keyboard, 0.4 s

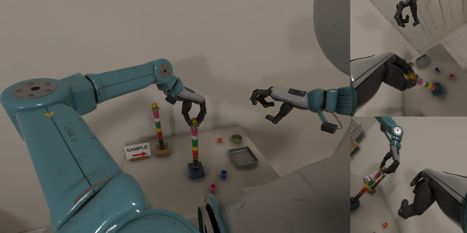R 247 323 487, -47 79 40, -61 -62 50, 30, tips 16 16 107, 16 78 107, 6 44 74. L 36 354 505, -1 100 -1, -90 -1 -43, 17, tips 15 -31 124, 24 -62 125, 6 -63 125. Base. Camera 635, -5 55 84, 100 9 0

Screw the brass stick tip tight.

L> r1 e44 x15
